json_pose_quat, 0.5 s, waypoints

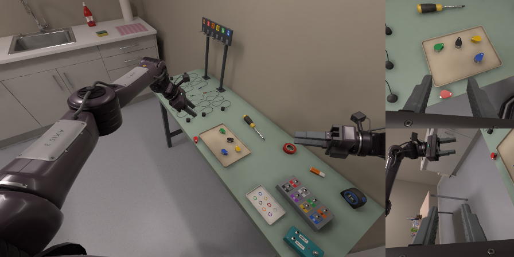R 549 -214 346, 17 94 -31, 29 -35 -89, 32. L 727 166 229, 24 -59 -77, -93 -37 -1, 48. Camera 136 18 757, 66 17 -73, 24 -97 0
{"right": {"position": [0.549, -0.214, 0.346], "rotation": [0.568, -0.806, -0.070, -0.153], "gripper": 0.032}, "left": {"position": [0.727, 0.166, 0.229], "rotation": [0.189, 0.778, -0.527, 0.285], "gripper": 0.048}}

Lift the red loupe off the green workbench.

{"right": {"position": [0.549, -0.214, 0.221]}, "left": {"position": [0.726, 0.166, 0.104]}}
